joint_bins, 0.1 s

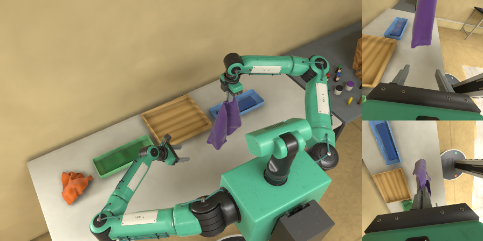R joints 111 35 -86 104 -70 101 -18, 521 -126 452, 0 -2 -100, -100 0 0, 3. L joints 55 59 -68 115 111 -49 -53, 503 130 211, 0 -82 -57, -100 -1 0, 70. Torso joints 754. Base. Camera -326 536 1566, 58 -28 -77, -46 -89 -2

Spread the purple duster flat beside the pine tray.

128 128 128 128 128 128 128 12 128 128 128 128 128 128 128 162 128 128 128 128
